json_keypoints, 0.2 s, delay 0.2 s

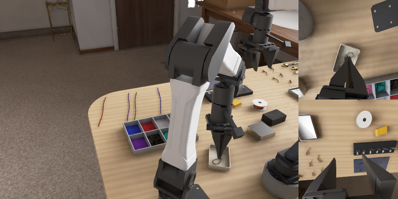R 397 -296 117, -4 5 -100, -4 100 6, 75. L 135 103 30, -17 11 -98, 49 87 1, 2. Camera -296 510 564, 78 -34 -52, -41 -91 -1
{"right": {"points": [401.5, -302.2, 236.8, 399.2, -343.0, 114.4, 395.3, -248.3, 119.7]}, "left": {"points": [155.7, 89.8, 147.9, 140.8, 112.8, 30.5, 129.8, 93.2, 30.2]}}

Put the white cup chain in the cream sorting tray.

{"right": {"points": [401.5, -302.0, 236.8, 399.2, -342.8, 114.4, 395.3, -248.0, 119.7]}, "left": {"points": [155.0, 89.9, 139.9, 138.5, 114.2, 23.1, 127.9, 95.2, 22.6]}}
